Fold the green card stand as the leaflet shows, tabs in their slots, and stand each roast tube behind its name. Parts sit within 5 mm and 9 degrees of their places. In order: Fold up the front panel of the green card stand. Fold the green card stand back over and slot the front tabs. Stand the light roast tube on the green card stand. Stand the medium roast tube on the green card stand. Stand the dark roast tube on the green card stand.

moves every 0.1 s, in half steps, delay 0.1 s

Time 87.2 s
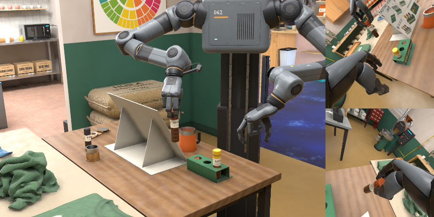C516 R514599584500600499466500406022t517528623i525564624m506568624r486543556e462545677 L578619565500600500600500498062t517493624i527414625m506413625r487460566e674559612

R594522545502528501500
R593526552500522500500
R588534553500518500500
R568554543502514501500e547550490
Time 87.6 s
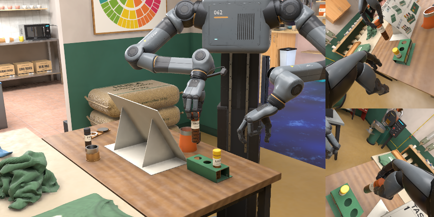C516 R532603593500600499450500413022t517528623i525564624m506568624r486543556e471557672 L578619565500600500600500498062t517493624i527414625m506413625r487460566e674559612

R546574529502508501500e537536497
R522578514e522524507
R506568505501502498500t502519494i499491498m500489496e511514508
R499550502t502521493m500488495
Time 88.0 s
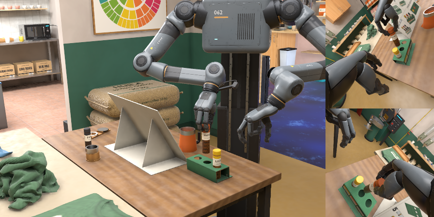C516 R541620598500600500445500416022t517528623i525564624m506568624r486543556e480567672 L578619565500600500600500498062t517493624i527414625m506413625r487460566e674559612

R499534502t502522493i499490497
R499518502t502519494i499491497m500489496
hold
Rt501515496i500494498m500491497
